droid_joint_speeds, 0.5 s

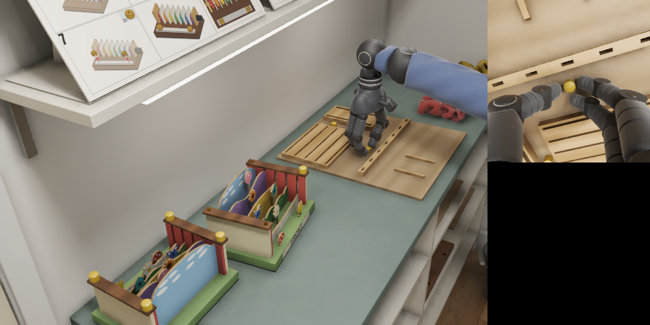R joints 15 27 63 67 -14 -98 -76, 446 -986 849, 1 1 -100, 92 40 1, 16, tips 0 -22 175, 15 22 178, -15 12 176. Torso joints 944. Base. Camera 970 212 1595, -12 -84 -52, -98 19 -7

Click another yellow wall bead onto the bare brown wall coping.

[0.01, 0.00, 0.01, 0.04, -0.01, -0.05, 0.00, 0.89, 0.000, 0.004, 0.002, 0.000, -0.006, 0.001, 0.000, 0.017, 0.002, 0.000, 0.000, 0.000, 0.000]
